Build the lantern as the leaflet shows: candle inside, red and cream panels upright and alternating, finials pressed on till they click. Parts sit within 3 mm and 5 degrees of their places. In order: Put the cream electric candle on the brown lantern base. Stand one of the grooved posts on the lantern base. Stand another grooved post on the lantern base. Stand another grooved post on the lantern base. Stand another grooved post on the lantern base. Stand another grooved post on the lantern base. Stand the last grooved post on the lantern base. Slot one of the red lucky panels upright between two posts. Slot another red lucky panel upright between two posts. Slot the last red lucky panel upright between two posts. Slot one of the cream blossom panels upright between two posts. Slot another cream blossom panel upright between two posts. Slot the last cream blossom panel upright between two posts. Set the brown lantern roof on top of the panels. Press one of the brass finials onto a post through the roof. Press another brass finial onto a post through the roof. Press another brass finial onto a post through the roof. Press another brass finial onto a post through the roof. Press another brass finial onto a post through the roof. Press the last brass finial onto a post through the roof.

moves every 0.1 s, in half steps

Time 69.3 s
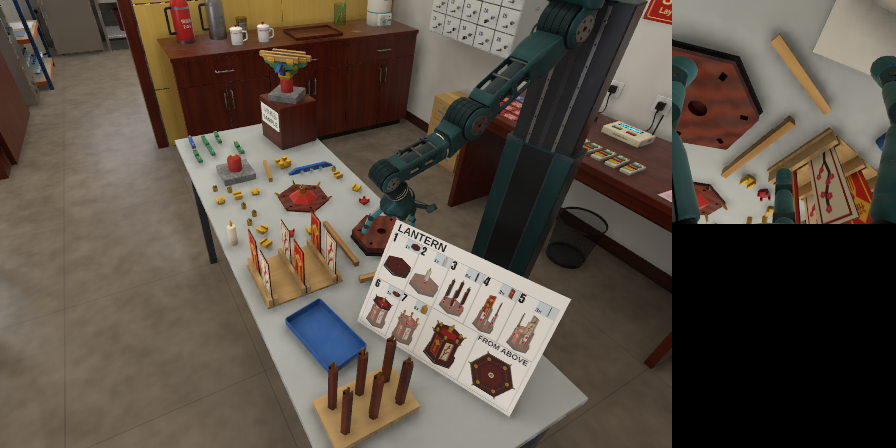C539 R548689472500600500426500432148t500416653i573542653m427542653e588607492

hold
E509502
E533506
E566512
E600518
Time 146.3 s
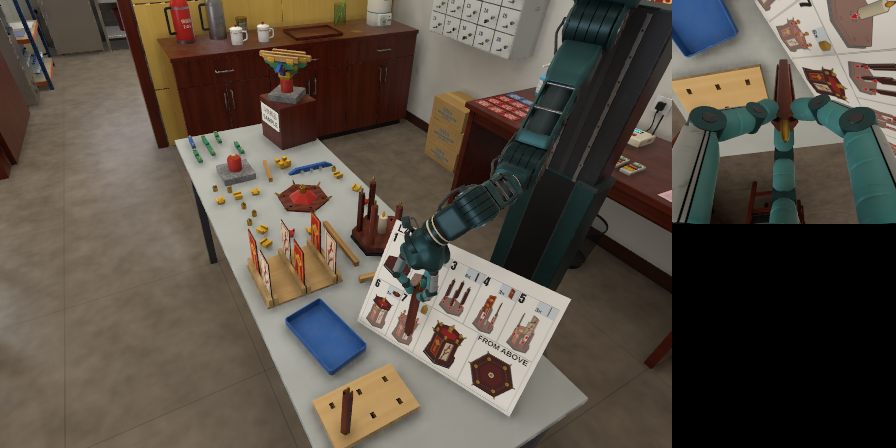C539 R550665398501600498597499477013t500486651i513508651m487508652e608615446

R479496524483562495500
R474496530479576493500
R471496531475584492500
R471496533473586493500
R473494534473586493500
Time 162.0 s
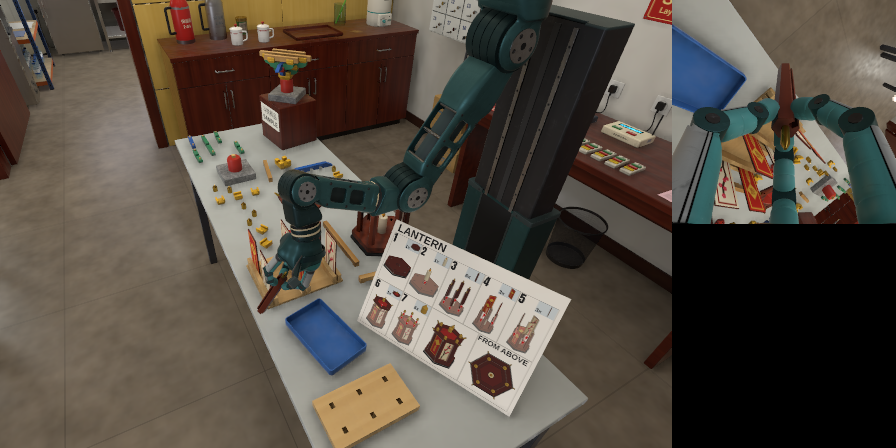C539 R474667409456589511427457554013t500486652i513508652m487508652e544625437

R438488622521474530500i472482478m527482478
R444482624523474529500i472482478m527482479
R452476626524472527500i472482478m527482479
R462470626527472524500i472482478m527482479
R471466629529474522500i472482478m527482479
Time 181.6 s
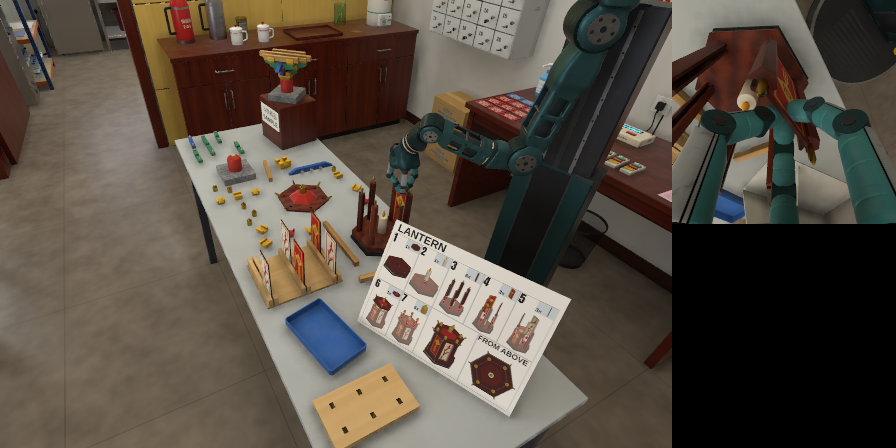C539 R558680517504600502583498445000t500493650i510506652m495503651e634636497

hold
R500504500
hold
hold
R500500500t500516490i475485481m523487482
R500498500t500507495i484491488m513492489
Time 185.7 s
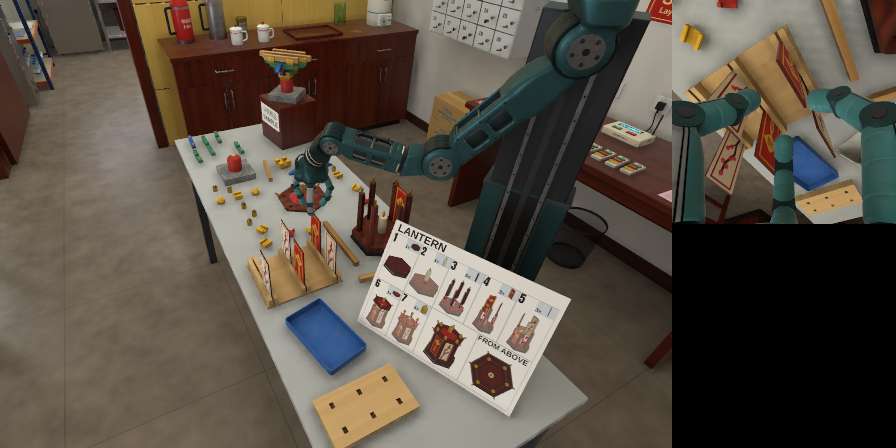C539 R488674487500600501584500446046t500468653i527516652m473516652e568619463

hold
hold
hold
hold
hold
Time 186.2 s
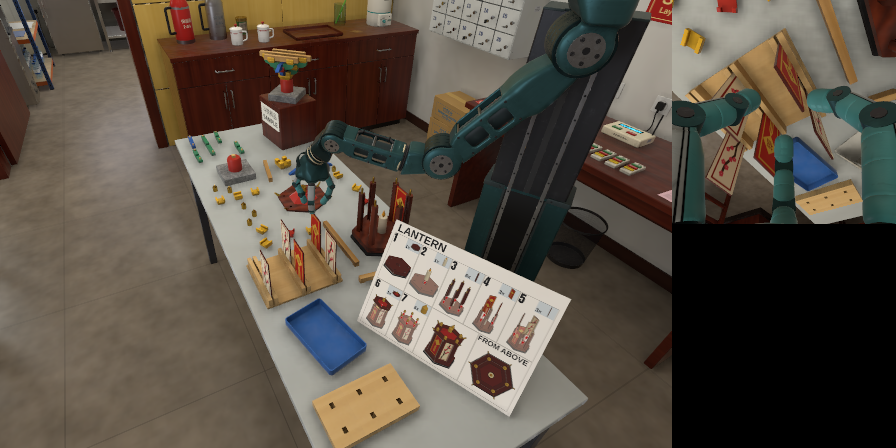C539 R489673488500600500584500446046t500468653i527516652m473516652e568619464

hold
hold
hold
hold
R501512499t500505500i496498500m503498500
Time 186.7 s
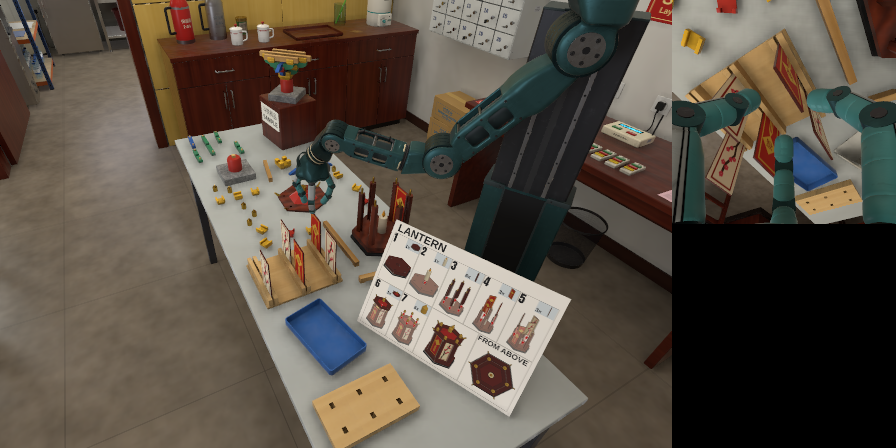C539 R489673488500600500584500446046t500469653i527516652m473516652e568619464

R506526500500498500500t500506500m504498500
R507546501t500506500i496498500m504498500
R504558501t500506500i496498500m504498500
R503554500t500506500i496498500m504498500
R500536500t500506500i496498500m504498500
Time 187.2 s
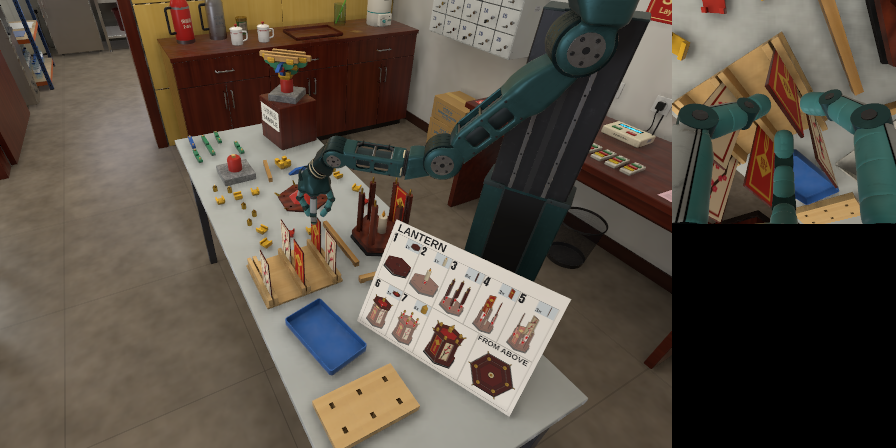C539 R490685489500600500585500447030t500479653i521512652m479512652e569620464

R499520499t500506500i496498500m504498500
R500510500t500506500i496498500m504498500
R500504500t500506500i496498500m504498500
Rt500506500i496497500m504498500
Rt500506500i496497500m504498500
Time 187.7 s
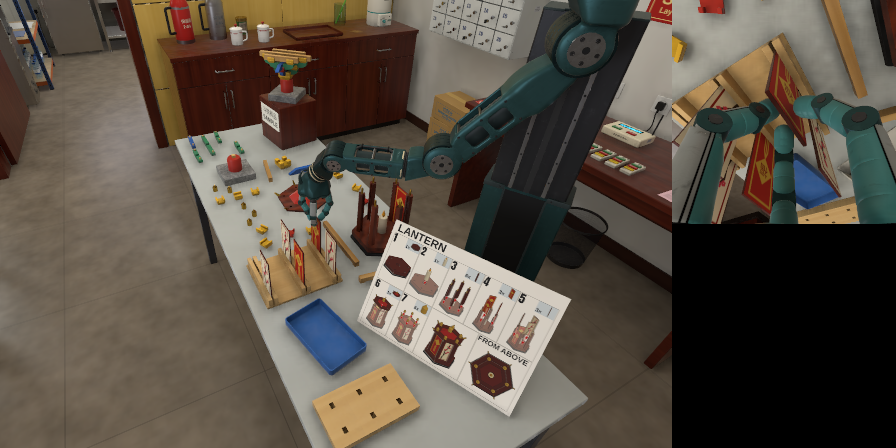C539 R490687489500600500585500447015t500488653i515509653m484509652e568620464

Rt500506500i496497500m504498500
Rt500506500i495497500m504498500
Ri495497500m504497500
Rt500501499i500500499m504497500
Ri500500499m505497500
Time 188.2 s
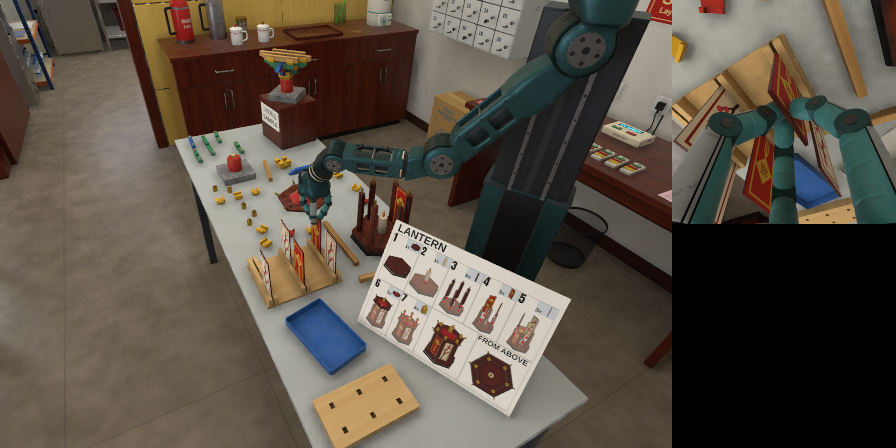C539 R490687489500600500585500447006t500493653i513507653m490506653e569620464

Rm505497500
Rm505497500
Rt500504498i495497497m505497497
Rt500512493i485491491m514492490
Rt500519488i476486484m522487482
Rt500521487i475485482m525486480
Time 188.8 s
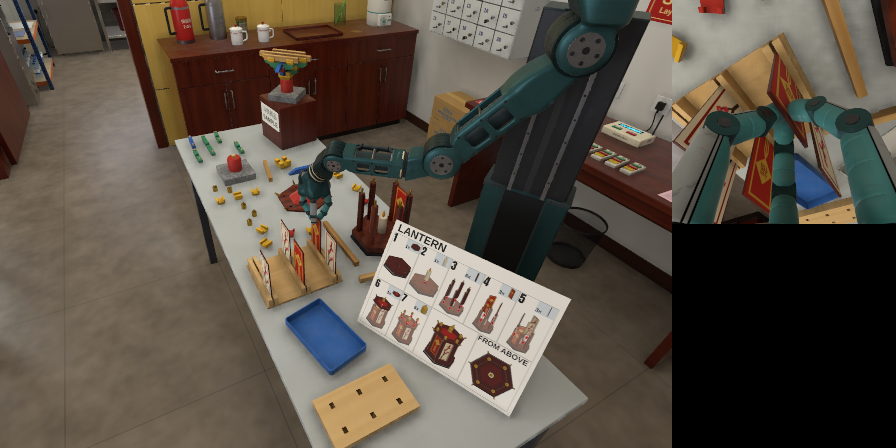C539 R490687489500600500585500447000t500494652i510506651m494503652e569620464

hold
hold
R500484500
R500466500
R500444500
R504430501500502500500
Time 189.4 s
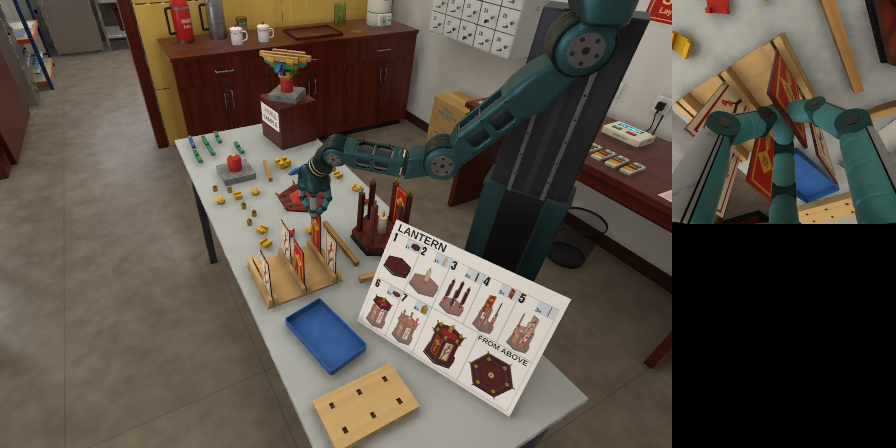C539 R490681489500600500585500447000t500494652i510506651m494503652e569620464

R517424514500514500500
R534428531500526497500
R552424553500540497500
R564416566500552497500
R574414570500560500500
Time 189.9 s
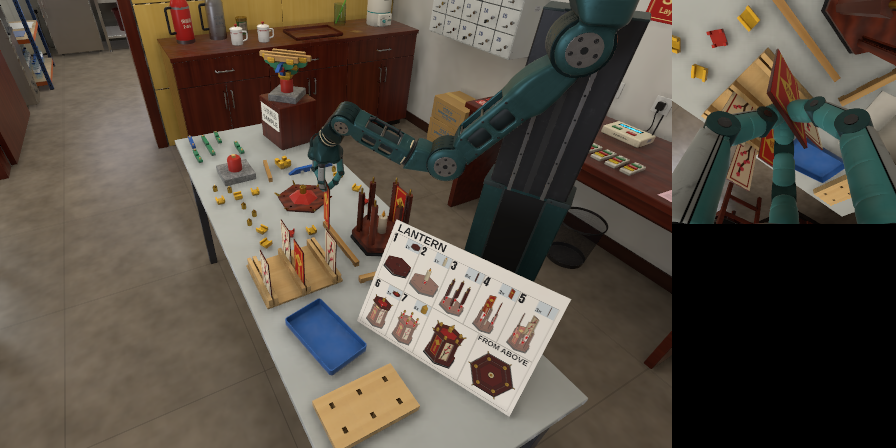C539 R499661498500600500568500427000t500494652i510506651m494503652e572622467

R577414570501562501500
R577414570501560501500
R579414569503560500500
R579424560501558499500
R576436549499552496500
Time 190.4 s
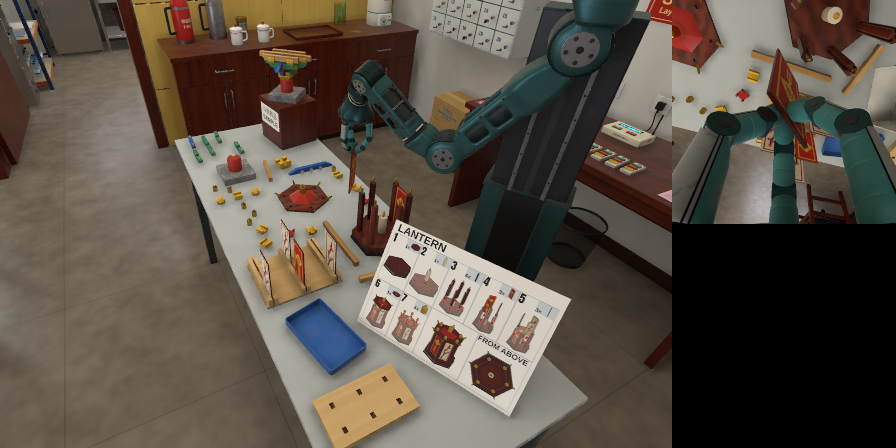C539 R519640515498600502522502402000t500494652i510506651m494503652e573621474

R566456533496542493500
R551480517494530491500
R528504509496516493500
R513518504
R503516500500502497500
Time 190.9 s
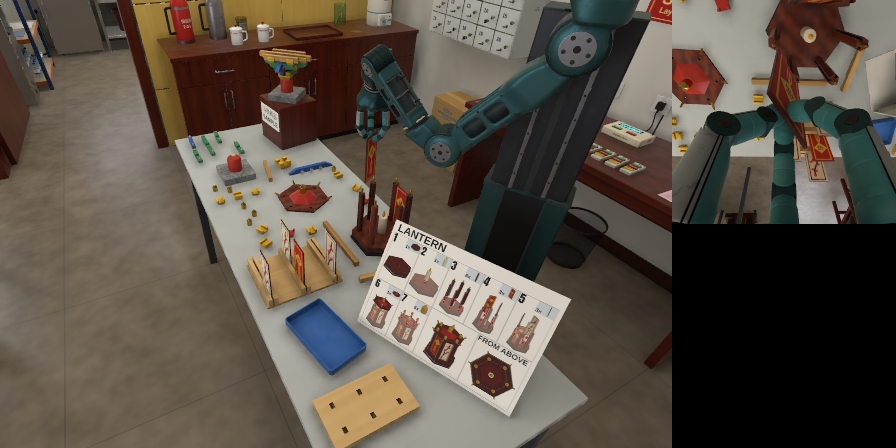C539 R530636519502600499499499400000t500494652i510506651m494503652e574620478

hold
R500500500500500500500
hold
hold
R496504501
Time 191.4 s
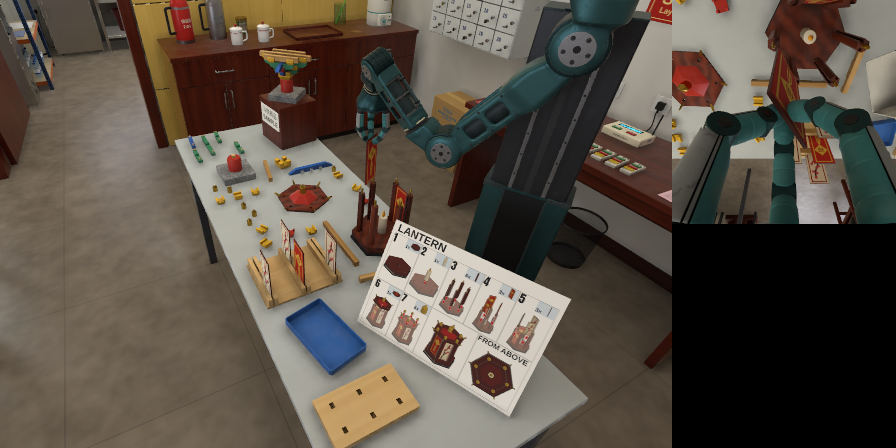C539 R530637519502600499499499400000t500494652i510506651m494503652e574620477

R493508504
R496512501503500503500
R503516497504500504500
R506522494504500504500
R504522496
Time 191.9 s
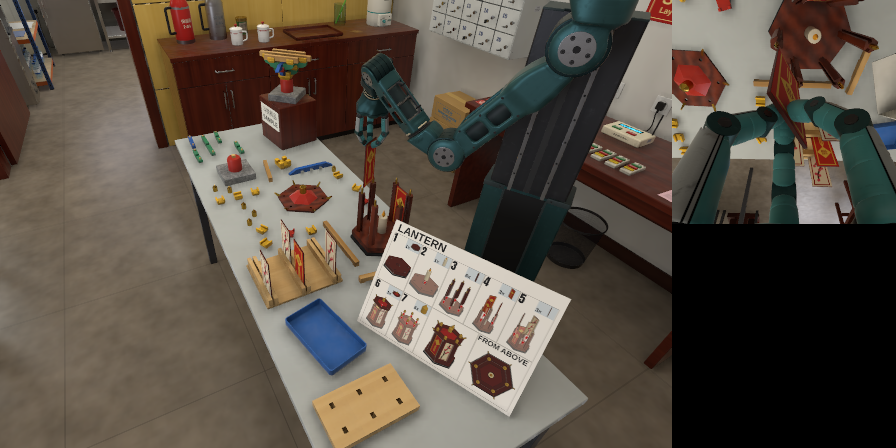C539 R530640519500600501499501400000t500494652i510506651m494503652e576622476

R503516497501500501500
hold
hold
hold
R499506501
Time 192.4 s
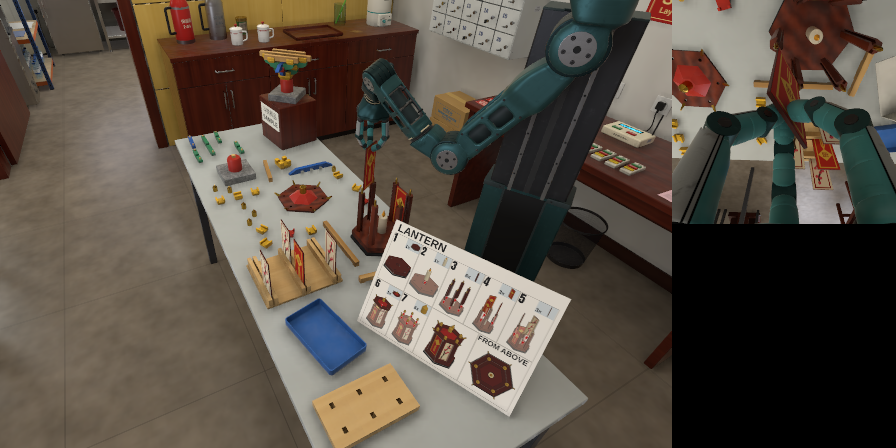C539 R530642519500600501499501400000t500494652i510506651m494503652e578623475

R499510501
R500512500
R501508501
R500506500
R500502500
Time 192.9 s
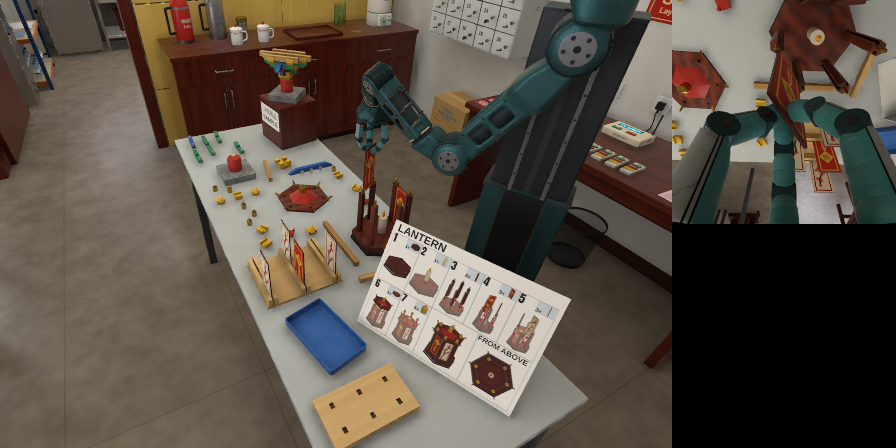C539 R530645520500600501499501400000t500494652i510506651m494503652e578623475

hold
hold
R501510499
R501524499
R501542499
R500552500
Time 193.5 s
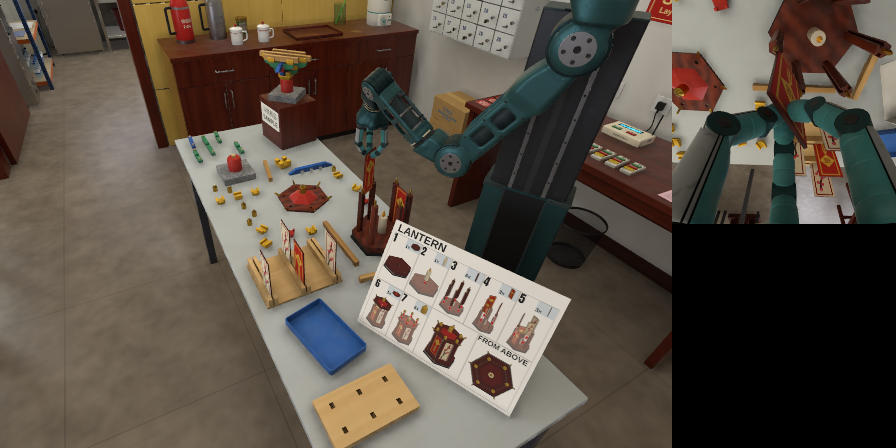C539 R530649519500600501499501400000t500494652i510506651m494503652e580625474

R500562500
R500568500
R500572500
R500572500
R501568499
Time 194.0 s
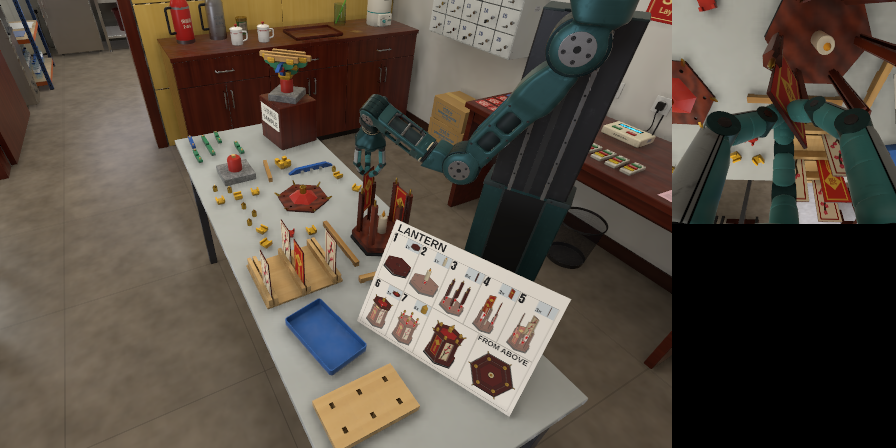C539 R530667519500600501499501400000t500494652i510506651m494503652e585628471

R500564500
R500554500
R500544500
R500530500
R500520500
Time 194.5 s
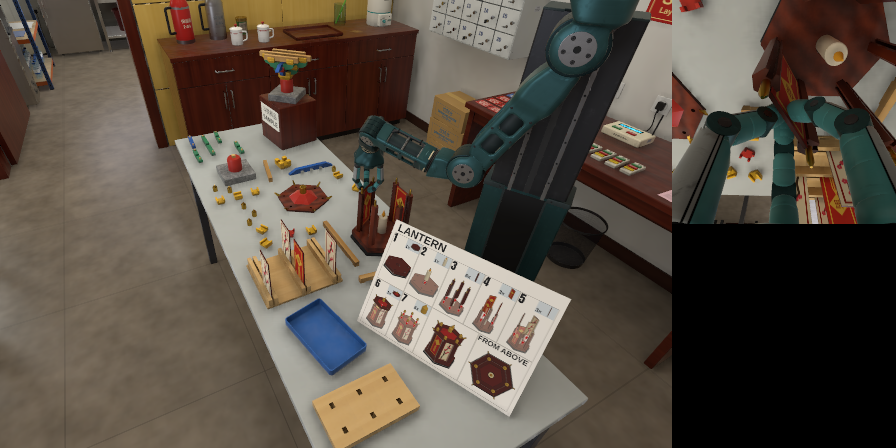C539 R530680519500600501499501400000t500494652i510506651m494503652e588629470

R500510500
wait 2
Rt500515491i482489488m519489486
Rt500505497i493496496m507496496
R500498500t500499500i501500500m499500500
R500494500t500499500
R501480499t500499500i501501500m499501500
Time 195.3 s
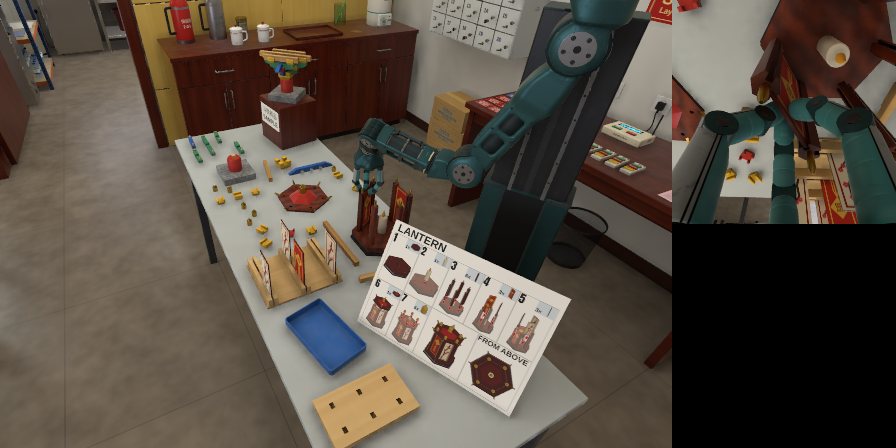C539 R530681519500600501499501400004t500492652i512507652m492504652e588629469

R501464499t500498499i501501499m499501499
R499446499t500493500i504502500m495503500
R494438494500498500500t500487500i510506500m490506500
R482450473499490499500t500483501i514508501m485508501
R464470449497478497500t500484500i514508500m485509500
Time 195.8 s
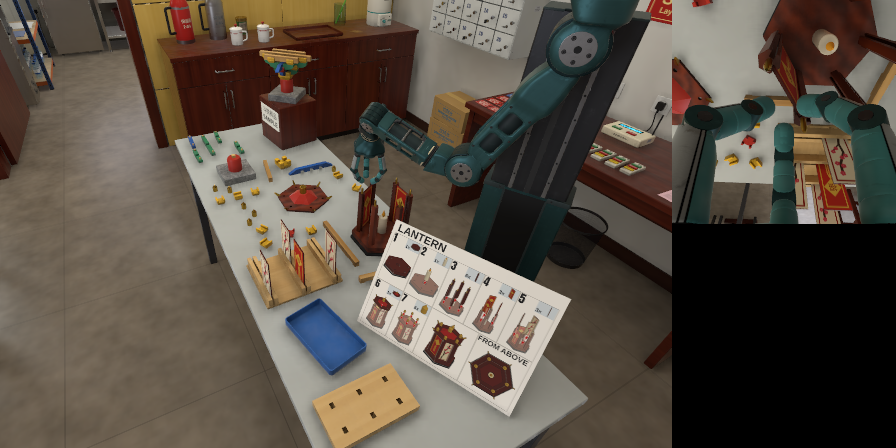C539 R529669517500600501501501400026t500479652i521512652m483510652e586628470

R440488419497464497500i508505500
R420498399499456499500t500495500i503501500
R410508389499450499500i499499500
R409514390499448499500
R409516390499448501500
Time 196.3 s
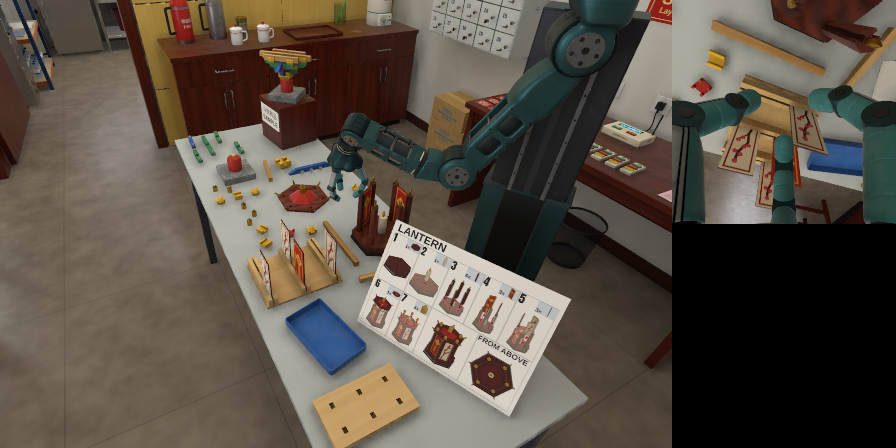C539 R509669492502600500539500408046t500469652i528516652m473516652e578626462

R409516390499450501500
R410516392499450501500
R412514390499450501500
R419512397499454504500
R431510410499460504500
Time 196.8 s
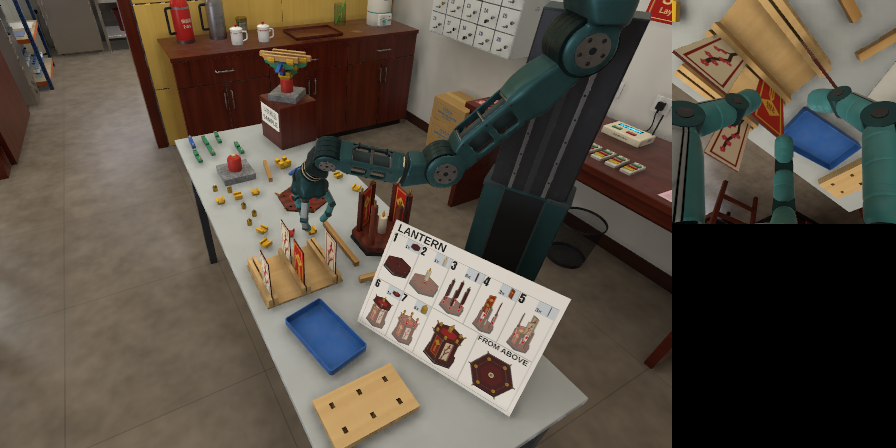C539 R487672465502600501575499434046t500469652i527516652m473516652e565618452

R451508436499470504500
R469504460497482503500
R487502484499492501500
hold
hold
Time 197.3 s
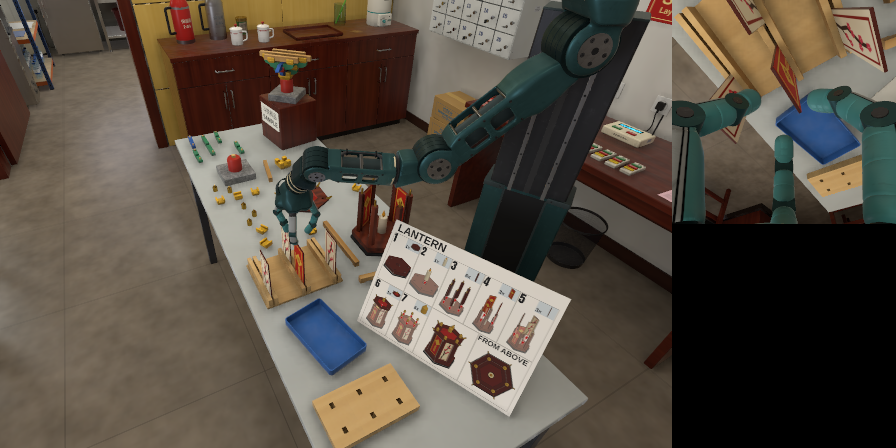C539 R479674455501600500584500446046t500469652i527516652m473516652e560613449

hold
R500500500
R500506500t500505500i497498500m504498500
R501516499499498501500
R501534499t500505500i497498500
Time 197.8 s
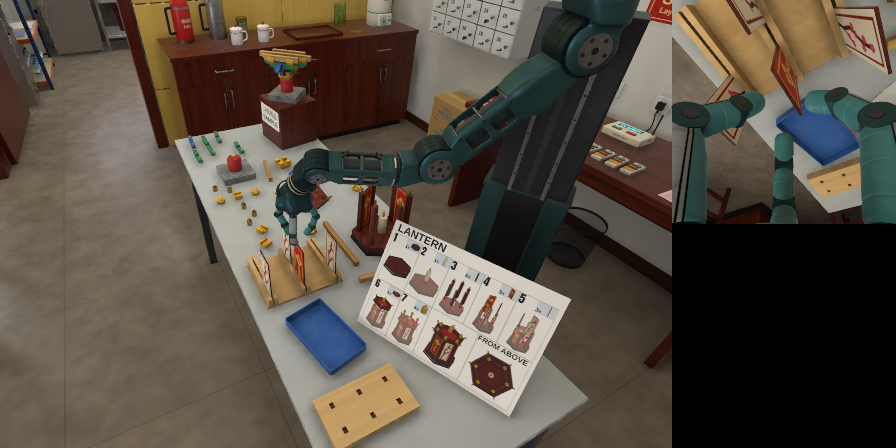C539 R479676455500600500585500447039t500473652i525514652m476514652e560613449

R501554499t500505500i497498500m504498500
R500554500t500505500i497498500
R500544500t500505500i497498500m503498500
R499528501t500505500i497498500m504498500
R499514501t500505500i497498500
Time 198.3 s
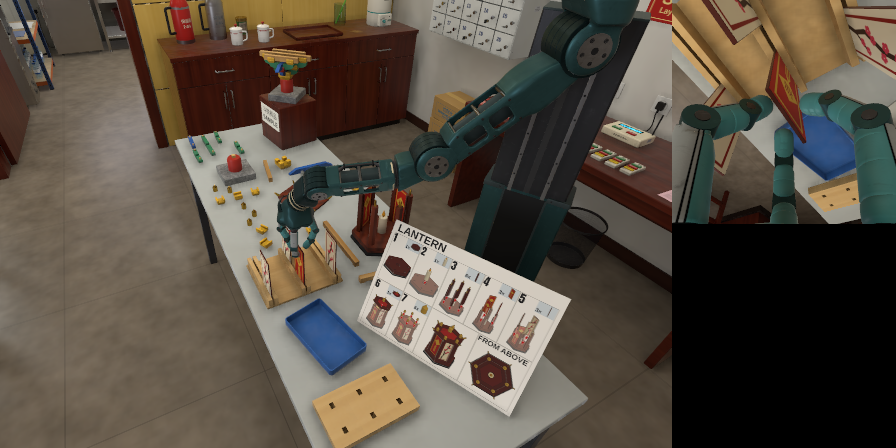C539 R479687455500600500585500447027t500481652i521512652m480511652e558612449

R500506500t500505500i497498500m504498500
Rt500505500i497498500m504498500
Rt500505500i497498500m504498500
Rt500505500i497498500m504498500
Rt500505500i497498500m504498500
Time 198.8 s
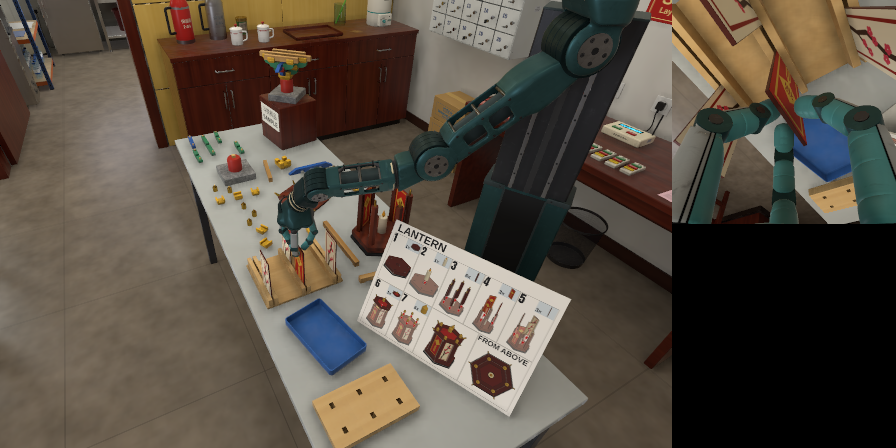C539 R479687455500600500585500447014t500489653i516509652m486508652e558611449

Rt500505500i496498500m504498500
Rt500505500m504498500
Rt500505500i496498500m504498500
Ri496498500m504498500
Rt500500499i501500500m504498500
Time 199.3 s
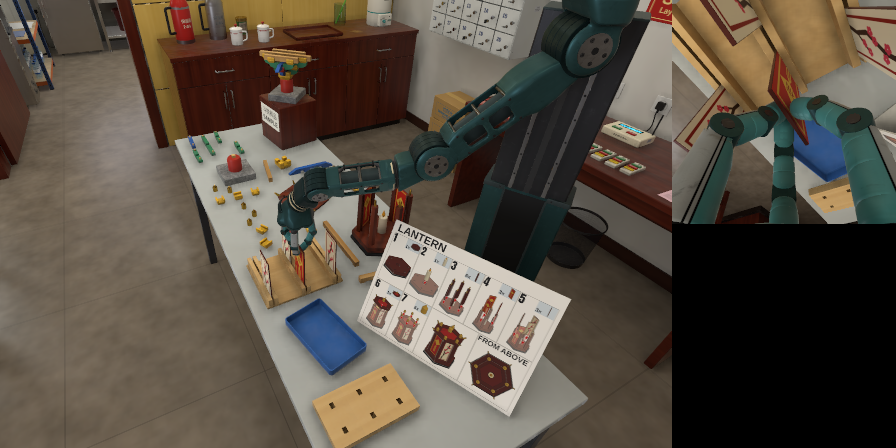C539 R479687455500600500585500447005t500494653i513507653m490506653e558611449

Rt500499499m505497500
hold
Rt500506498i493496497m506497496
Rt500514493i483490491m515491489
Rt500521488i475486484m523487481
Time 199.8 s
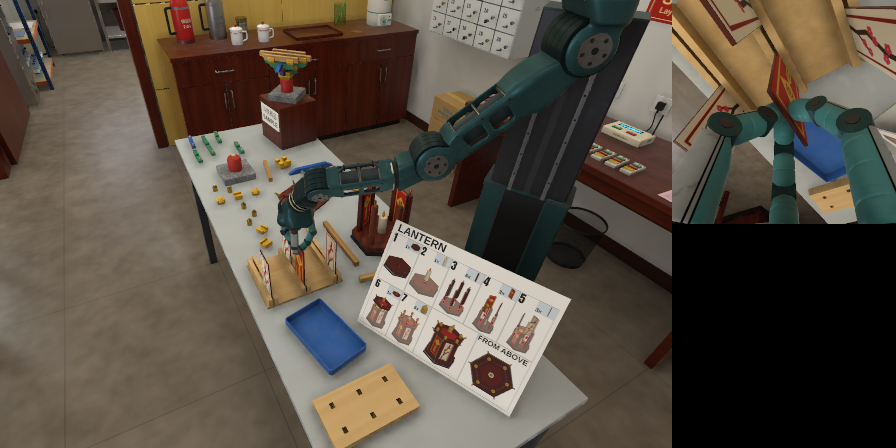C539 R479687455500600500585500447001t500494652i511506652m493504652e558611449

Rt500522486i475486482m525486480
hold
R500492500
R500480500
R500458500
R500430500
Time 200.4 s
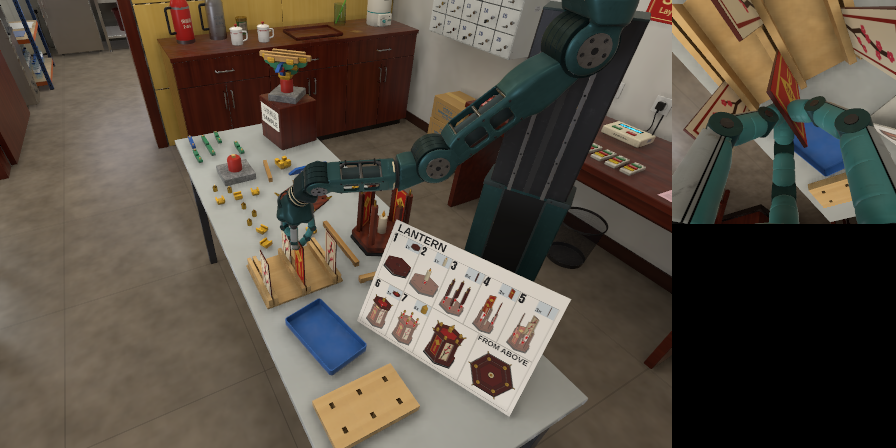C539 R479681455499600500585500447000t500495652i510506651m494504652e559613449

R501414496500508500500
R503418492500520497500
R503432483500536497500
R502444476500554497500
R503456469500570497500
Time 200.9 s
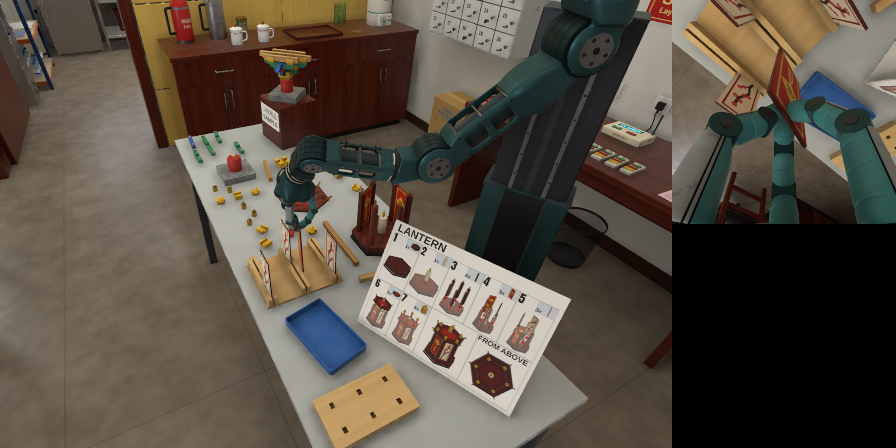C539 R480663451500600499565499424000t500495652i510506651m494504652e558611446

R502462465500578497500
R503470466501576499500
R505474470503568500500
R506480477501552501500
R504486484501534501500
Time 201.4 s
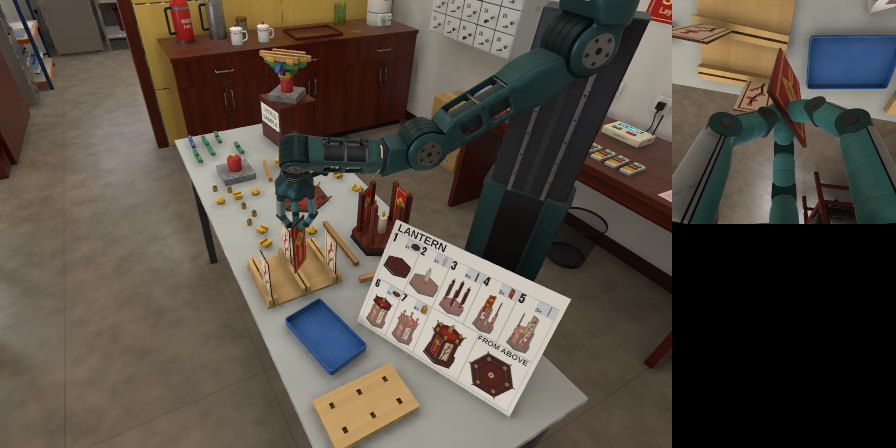C539 R481657443499600500513500401000t500495652i510506651m494504652e549599439

R504492493501520501500
R503496497501508499500
hold
hold
hold
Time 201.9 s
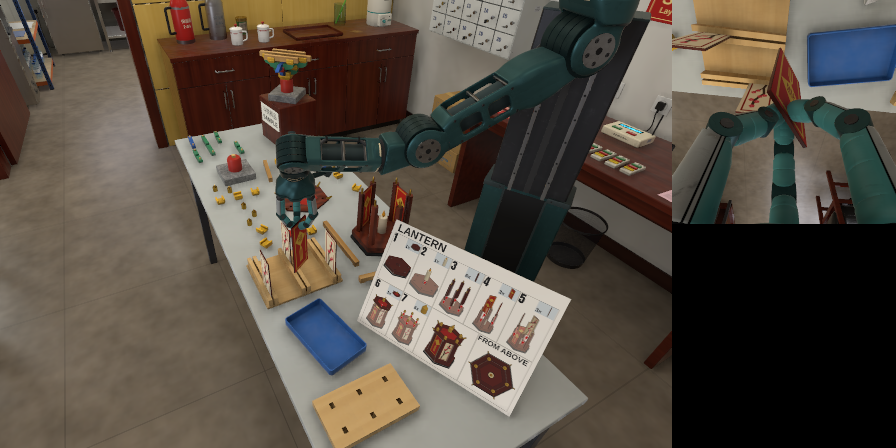C539 R481656443500600501507501400000t500495652i510506651m494504652e548596438

B498500496
B493500486
B484500472
R500498508 B476501460
B469501451
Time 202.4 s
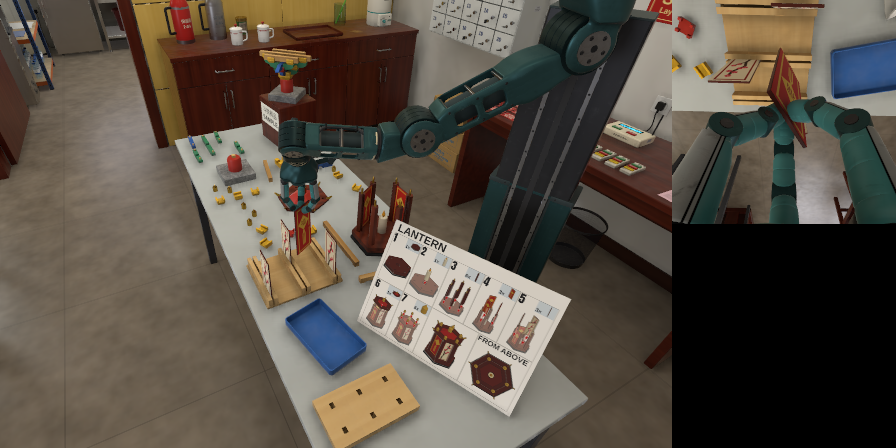C539 R483656465500600501496501400000t500495652i510506651m494504652e548596450

B464501444
R505498504499500502500 B460502436
B458502430
B459502430
B461501434
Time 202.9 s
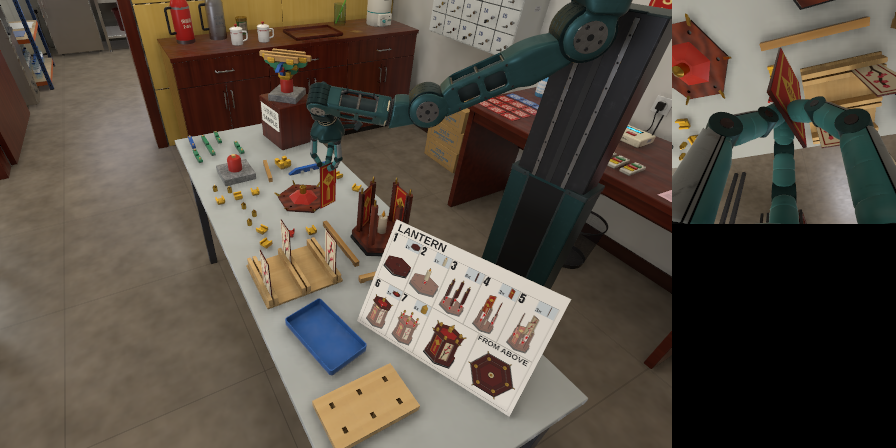C539 R501656518500600501471501404000t500495652i510506651m494504652e560597486

B466501440
B471501448
B478500460
B486500475
R496500492 B494499489
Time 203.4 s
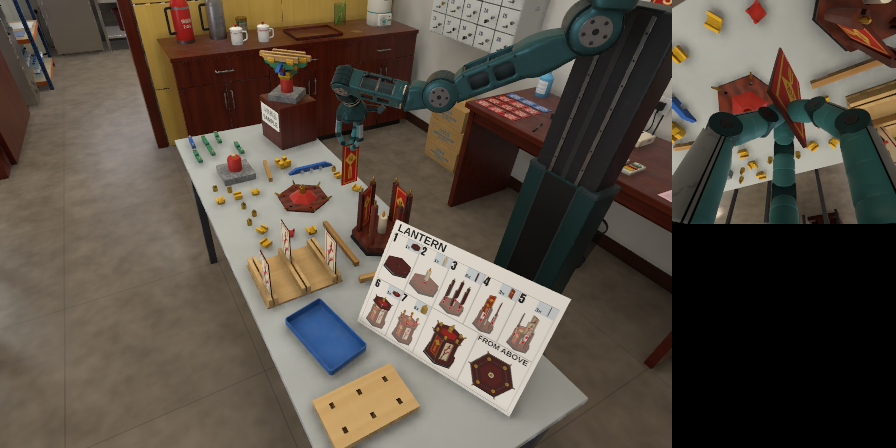C539 R517656546499600500458500409000t500495652i510506651m494504652e572597509

R494502492
hold
hold
hold
hold
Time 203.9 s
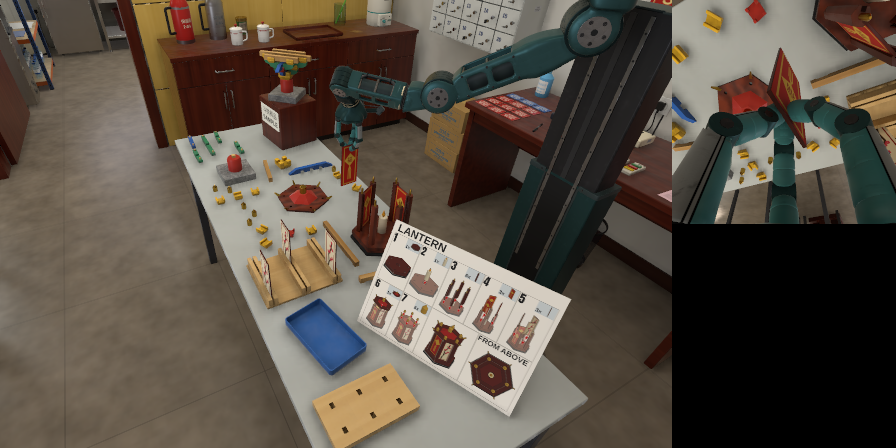C539 R516656545500600501458501409000t500495652i510506651m494504652e572597509

hold
hold
hold
hold
hold
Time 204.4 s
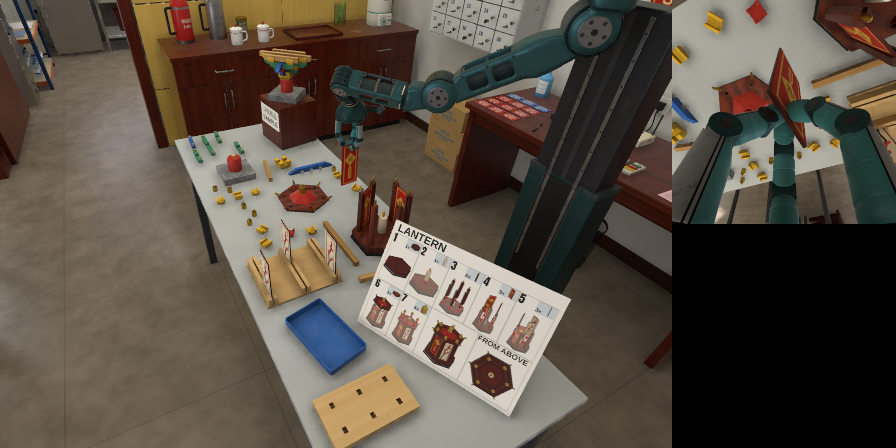C539 R516656546500600501458501409000t500495652i510506651m494504652e572597509

R501500498499510502500 B500500500
R498502493498524506500
R494504484495546511500
R492508477494566515500
R489508474493580517500
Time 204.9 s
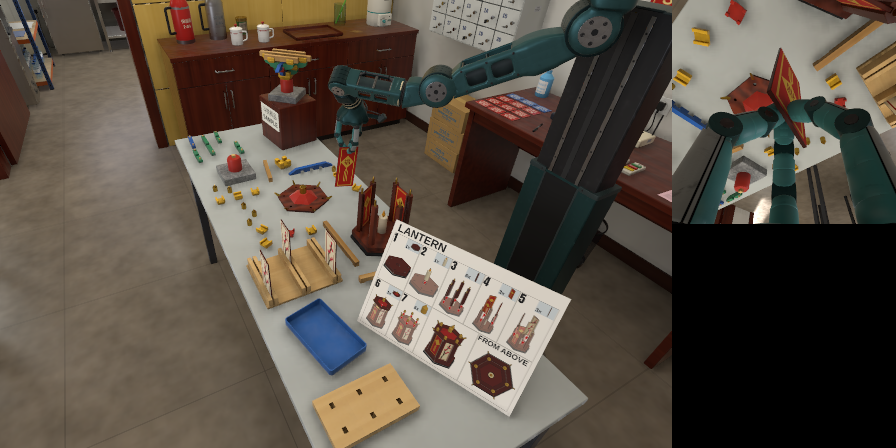C539 R515657542491600499428493431000t500495652i510506651m494504652e570594510

R488510469491588516500
R486508471491590516500
R486508471491590516500
R483506472492592514500
R484504470492592512500
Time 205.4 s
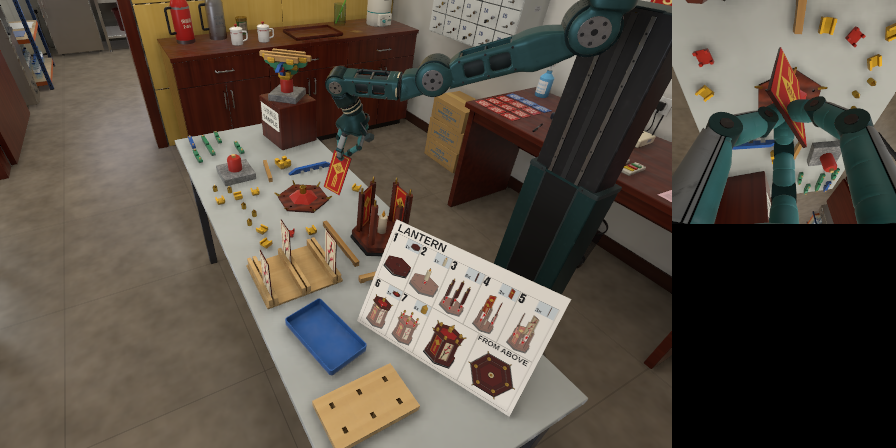C539 R511659535479598505402478505000t500495652i510506651m494504652e567587512

R484500470491592510500
R486498469490590507500
R488490469488592505500
R491488468489592503500
R494482469487592502500
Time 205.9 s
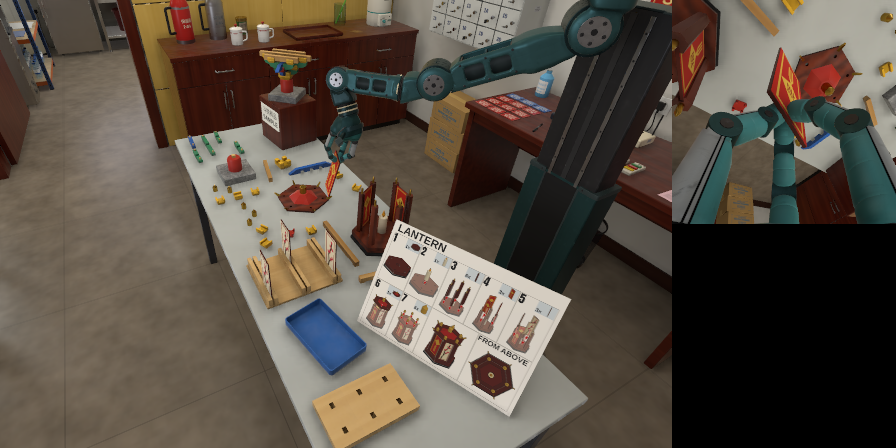C539 R507658527482597514438478575000t500495652i510506651m494504652e569590511

R501474467487592502500
R512464466486590504500
R523456463488588505500
R538444461490584507500
R549436460490578507500
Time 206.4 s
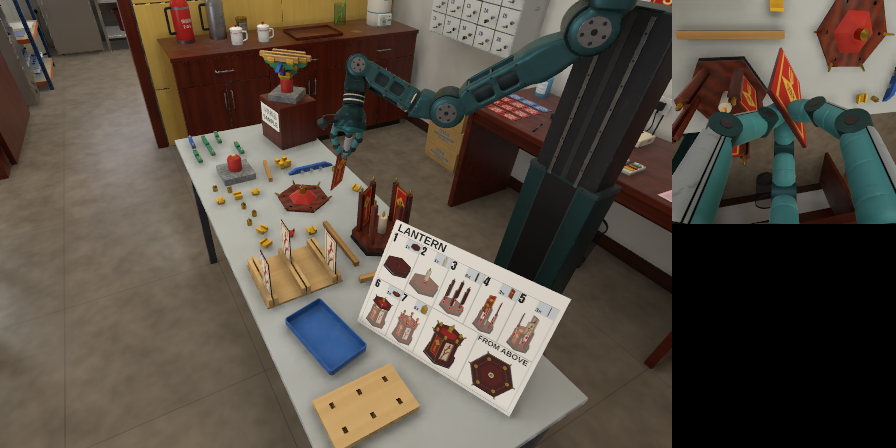C539 R513646517489598515510486599000t500495652i510506651m494504652e579606507

R561430455490578507500
R573426450491580510500
R581440442488580507500
R586466435483574501500
R582494434478564496500
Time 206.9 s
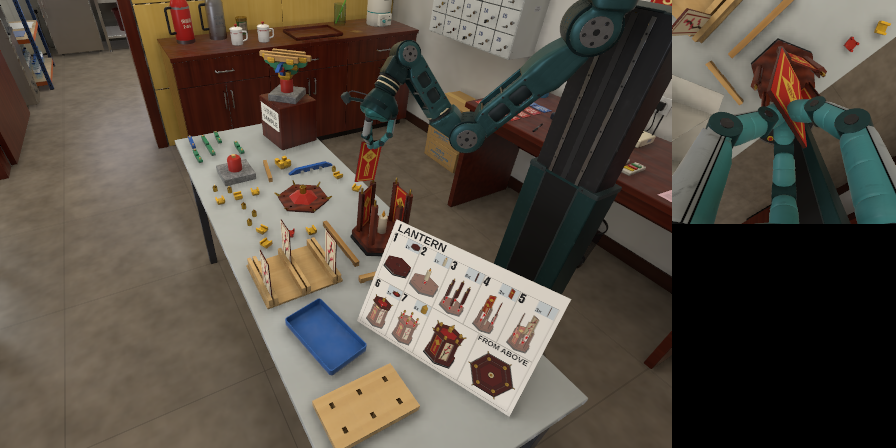C539 R532633503492599509569499572000t500495652i510506651m494504652e593621500

R577516435478554491500
R563524448479540492500
R542520464487526494500
R522510483493514496500
R508504494497506497500
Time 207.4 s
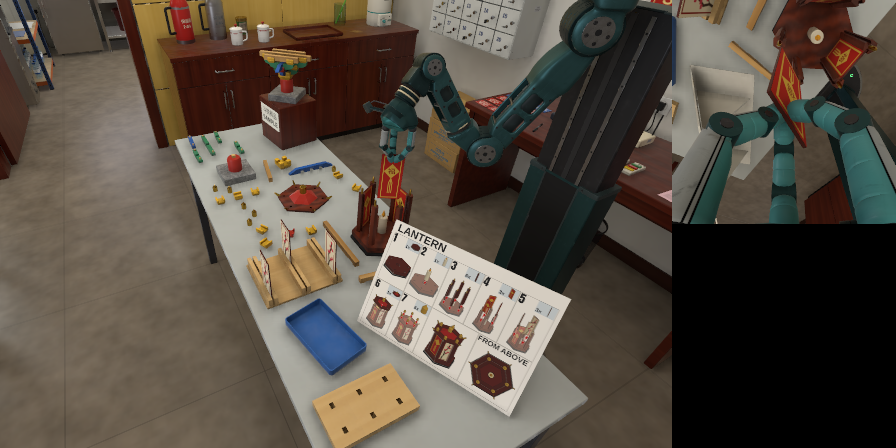C539 R544637492498600497586503551000t500495652i510506651m494504652e604628494

hold
hold
R500502500
R498510499
R499522498
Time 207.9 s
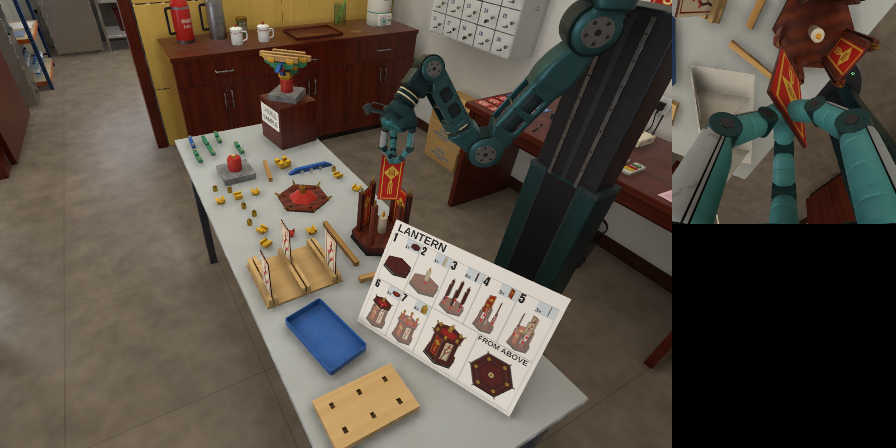C539 R544638492499600497586503550000t500495652i510506651m494504652e605628494

R498526499
R500526500
R500520500
R500516500
R500512500
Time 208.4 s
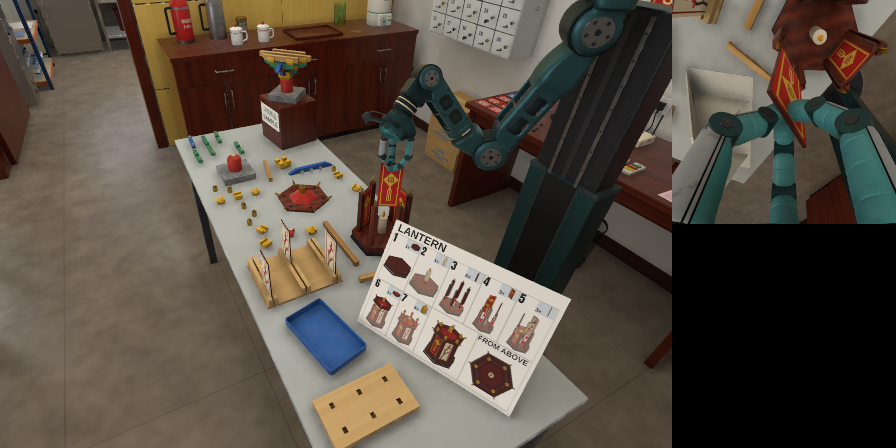C539 R544644492499600497586503550000t500495652i510506651m494504652e608630493

R500510500
hold
hold
hold
R500512500
R500524500
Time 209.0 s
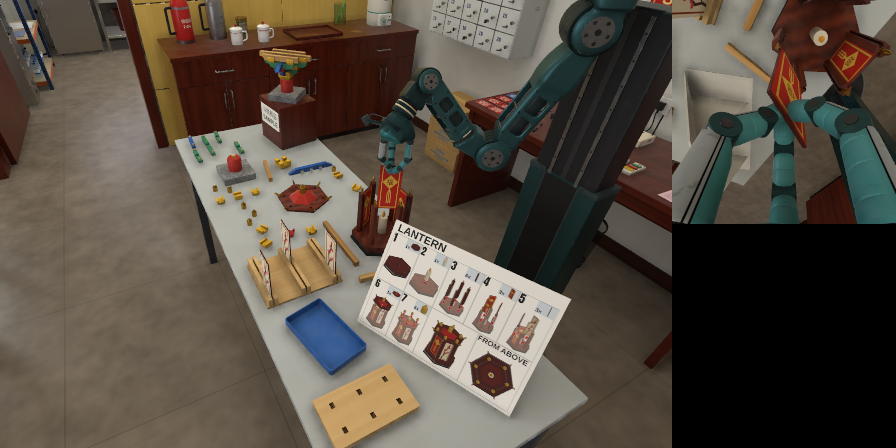C539 R544646492499600497586503550000t500495652i510506651m494504652e610631493

R501540502
R501552502499500502500
R502564501
R500568500
R500572500
